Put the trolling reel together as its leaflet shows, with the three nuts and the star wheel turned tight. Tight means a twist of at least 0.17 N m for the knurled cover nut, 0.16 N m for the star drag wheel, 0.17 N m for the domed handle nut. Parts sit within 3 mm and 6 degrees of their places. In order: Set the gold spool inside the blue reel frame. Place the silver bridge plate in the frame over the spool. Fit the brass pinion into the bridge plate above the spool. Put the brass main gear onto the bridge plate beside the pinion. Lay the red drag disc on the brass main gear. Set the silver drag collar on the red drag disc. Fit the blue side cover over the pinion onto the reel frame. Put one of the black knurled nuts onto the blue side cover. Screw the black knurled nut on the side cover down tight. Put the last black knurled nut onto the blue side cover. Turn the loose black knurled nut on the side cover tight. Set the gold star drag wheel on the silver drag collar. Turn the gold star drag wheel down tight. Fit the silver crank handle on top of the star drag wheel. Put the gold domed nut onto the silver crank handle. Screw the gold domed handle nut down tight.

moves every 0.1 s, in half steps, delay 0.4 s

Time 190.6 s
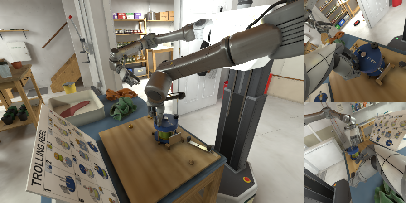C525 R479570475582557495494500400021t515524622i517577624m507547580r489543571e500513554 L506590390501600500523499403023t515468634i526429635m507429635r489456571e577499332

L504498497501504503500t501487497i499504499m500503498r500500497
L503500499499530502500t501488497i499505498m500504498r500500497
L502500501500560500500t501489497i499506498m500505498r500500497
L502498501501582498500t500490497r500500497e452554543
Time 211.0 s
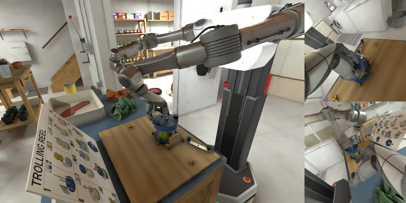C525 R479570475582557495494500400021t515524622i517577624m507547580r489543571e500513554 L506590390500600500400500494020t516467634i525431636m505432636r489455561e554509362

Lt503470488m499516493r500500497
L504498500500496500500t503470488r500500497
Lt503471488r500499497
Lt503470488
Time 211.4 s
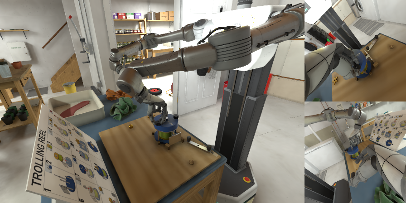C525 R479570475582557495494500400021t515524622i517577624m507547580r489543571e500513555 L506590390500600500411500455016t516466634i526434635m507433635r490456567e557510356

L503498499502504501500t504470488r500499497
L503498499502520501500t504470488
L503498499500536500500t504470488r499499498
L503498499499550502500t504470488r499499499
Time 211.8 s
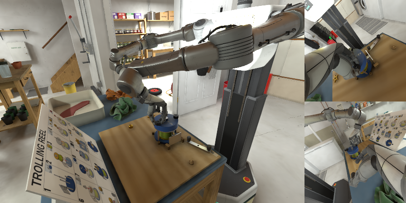C525 R479570475582557495494500400021t515524622i517577624m507547580r489543571e500513554 L506590390501600500412500452016t516465634i526434635m507433635r490456563e558510355

L504498500499558502500t504470488e477496533
L504498500498550499500t504471488i498516494
L503498499498536499500t504470487
L504498500500520500500t504470487r500499500
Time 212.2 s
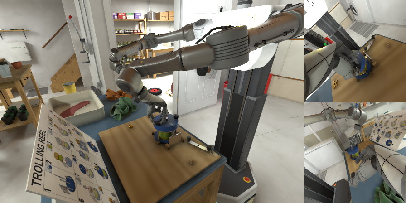C525 R479570475582557495494500400021t515524622i517577624m507547580r489543571e500513554 L506590390500600501405500470015t516465634i525433636m507433635r489454561e556510358

Lt504471487
Lt504471488
Lt504471488i498515495
L504498500499504502500t504470488
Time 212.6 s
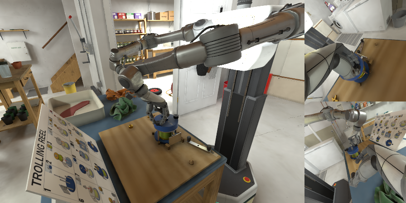C525 R479570475582557495494500400021t515524622i517577624m507547580r489543571e500513555 L506590390501600500400501502015t516465634i526434636m506433635r489454561e554509362

L504498500499516502500t504470488
L504498497500526500500t504470488
L504498497500522500500t504470488
Lt504470488
Lt504470488
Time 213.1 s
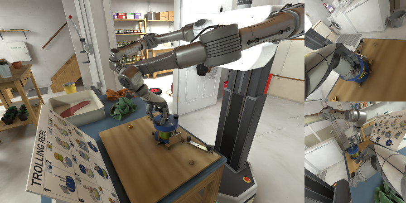C525 R479570475582557495494500400021t515524622i517577624m507547580r489543571e500513555 L506590390500600500400500504015t516465634i526434636m506434635r489453560e554509362

Lt504470488
Lt504470488
Lt505470488
L505498498500504500500t505470488
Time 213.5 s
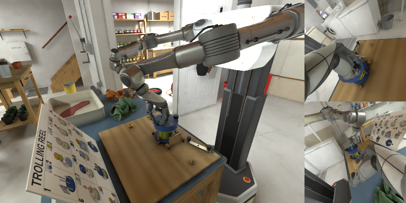C525 R479570475582557495494500400021t515524622i517577624m507547580r489543571e500513555 L506590390500600500401500517015t516465634i527434636m506434635r489453560e553509363

L505498498500520500500t505470488
L504498500499534502500
L504498500499526502500
L505498498500512500500
hold
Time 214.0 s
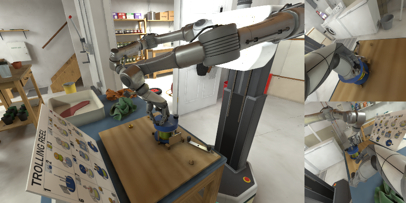C525 R479570475582557495494500400021t515524622i517577624m507547580r489543571e500513555 L506590390501600500402501519015t516465634i527434636m506434635r489453560e553509363

hold
L505498498499494502500t504477491i497511496m500510495e497498505
L505498498499480502500t501492498i499504499m500504499e494500508
L505498498500450500500t500501500i500499500m500499500
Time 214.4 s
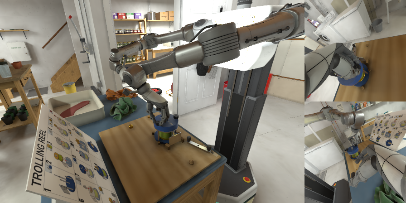C525 R479570475582557495494500400021t515524622i517577624m507547580r489543571e500513555 L506590390500600500406500533015t516465634i527434636m506434635r489453560e553508363

L505498498500422500500t500495499i499503499m501502499r501504511
L504498497502420501500t502482495i497509497m500508496r501503508
L504498497502436501500t504470489i497514495m500514494r500501504e511506481
L504498497500464500500t504466487i497515495m499516493r500500497
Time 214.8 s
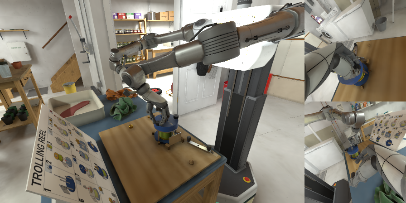C525 R479570475582557495494500400021t515524622i517577624m507547580r489543571e500513554 L506590390500600500402500522016t516466634i527434636m506433635r489453561e553508363

L504498500500486500500t504468487r500500497
Lt504469487r500499497
L504498502502498501500t504469487r500499497
Lt504469487
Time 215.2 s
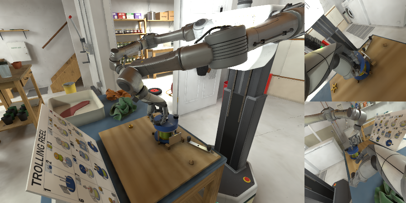C525 R479570475582557495494500400021t515524622i517577624m507547580r489543571e500513554 L506590389500600500405500470015t516465634i526435635m507432635r489456567e556510359

L504498502500504500500t504469487r500499497
L504498502500520500500t504469487
L504498502500538500500t504469487r500499498
L504498502500552500500t504469487r500499499
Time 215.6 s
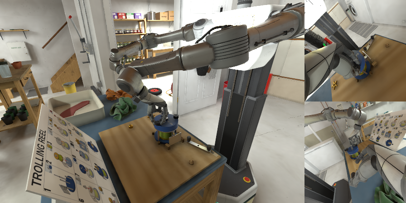C525 R479570475582557495494500400021t515524622i517577624m507547580r489543571e500513554 L506590390500600500406500467014t516465634i527436635m506433635r489455563e556509358

L504498502500558500500t504469487e487494527
L505498503500550500500t504469487
L505498503500538500500t503469487m501517492
L507498504500522500500t503469487i497511496
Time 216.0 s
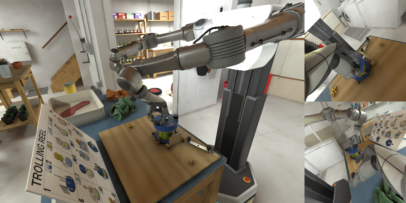C525 R479570475582557495494500400021t515524622i517577624m507547580r489543571e500512554 L506590390500600500401500486014t516465634i527436635m505433635r489454561e555510360

Lt503469487
Lt503469487
Lt503469487
L505500503500506500500t503469487
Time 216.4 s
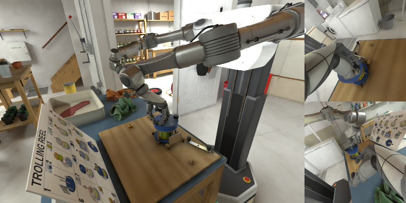C525 R479570475582557495494500400021t515524622i517577624m507547580r489543571e500512554 L505590389500600500402500517014t516465634i526438635m506432636r489453560e553508363

L505500503500518500500t503469487
L507498504500528500500t503469487
L505498503500524500500t503469487i498511496
L506498501t503469487
Lt503469487
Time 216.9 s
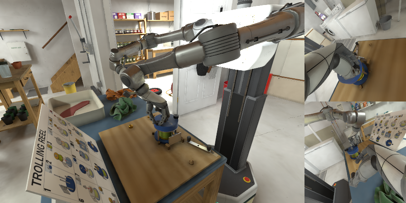C525 R479570475582557495494500400021t515524622i517577624m507547580r489543571e500512555 L505590389500600500402500521014t516465634i525437635m506432636r489453560e553508363

Lt503469487
Lt503469487
Lt503469487
Lt503469487
